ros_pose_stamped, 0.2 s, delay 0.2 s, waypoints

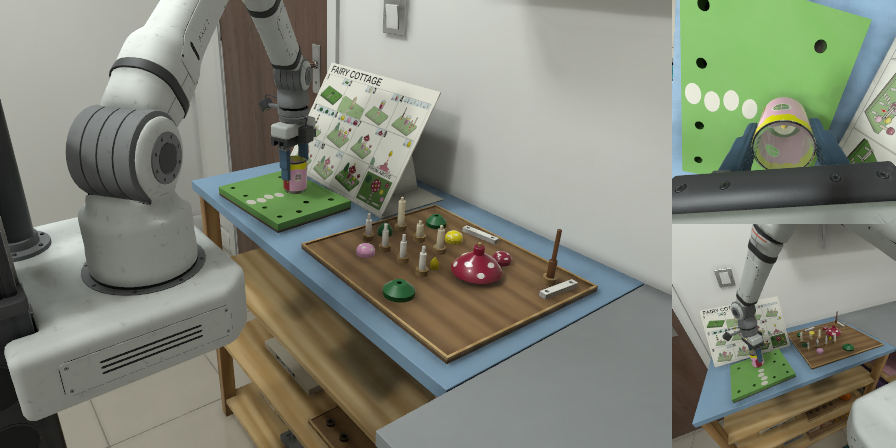R 526 358 873, 0 1 -100, 93 36 0, 55. Base. Camera -125 -709 1342, 53 73 -44, 81 -58 1
pose: {position: {x: 0.5262, y: 0.3579, z: 0.8730}, orientation: {x: -0.565, y: -0.825, z: -0.003, w: 0.004}}
gripper: {position: 0.0553}
base: {forward: 0.0000, left: 0.0000, turn_left: 0.000}

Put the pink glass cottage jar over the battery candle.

pose: {position: {x: 0.5262, y: 0.3581, z: 0.8700}, orientation: {x: -0.565, y: -0.825, z: -0.004, w: 0.004}}
gripper: {position: 0.0703}
base: {forward: -0.0002, left: 0.0000, turn_left: 0.000}
